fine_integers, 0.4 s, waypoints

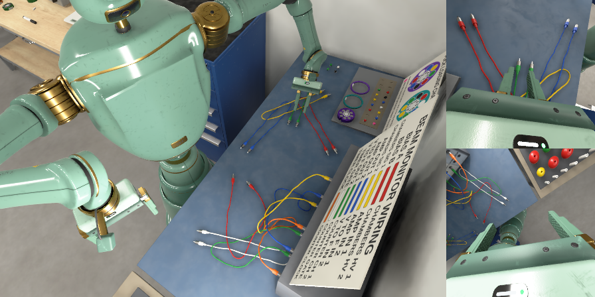R 418 -223 406, 0 0 -100, 0 -100 0, 110. L 192 512 55, 36 -58 -73, -84 -54 1, 28. Base. Camera 749 -115 993, -52 23 -82, 55 83 -11
41836,-22304,40590,31416,1,2,11000,19193,51193,5494,23130,-12565,8957,2793,0,0,0

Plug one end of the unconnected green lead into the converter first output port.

41909,-22339,40547,31416,1,-9,11000,19143,51003,3984,22854,-12915,8842,2793,2,2,3
